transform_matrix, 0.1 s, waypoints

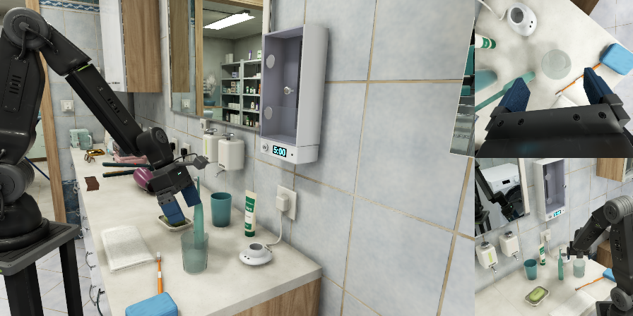R 351 153 161, 42 1 -91, 0 -100 -1, 94. Camera 636 -478 453, -23 95 -23, 97 24 2
matrix: 0.906 0.003 0.423 0.351 0.001 -1.000 0.006 0.153 0.423 -0.005 -0.906 0.161; gripper: 0.094

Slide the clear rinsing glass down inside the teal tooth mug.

matrix: 0.905 0.005 0.424 0.354 0.002 -1.000 0.007 0.153 0.424 -0.005 -0.905 0.155
